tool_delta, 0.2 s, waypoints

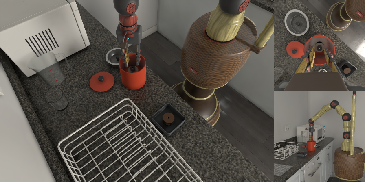R -47 609 559, 0 100 0, 99 0 -17, 36. Base. Camera 1666, -4 84 54, 100 4 0

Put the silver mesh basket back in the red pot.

R509490480500500492504 B500500500
